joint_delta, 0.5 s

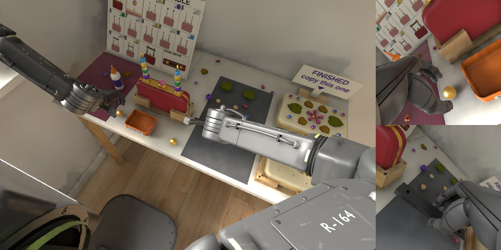R joints 85 50 -124 116 24 -55 98, 479 -197 93, 0 0 -100, 100 0 0, 15, tips 12 25 104, 21 52 106, 5 52 105, -9 35 47, -18 35 43. L joints 77 42 -127 118 16 -69 119, 425 165 41, -1 0 -100, -99 -17 1, 45, tips 13 -11 104, 20 -68 105, 6 -68 105, -8 -34 55, -18 -33 50. Torso joints 787. Base. Camera 149 -220 644, 47 17 -87, 41 -91 4

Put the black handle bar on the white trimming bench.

R388513506374390607531485t503522492i497487495m500491496r500501500l500500500 L499499500499500501500501t500500500i500500500m500500499r500500500l500500500 B500500500
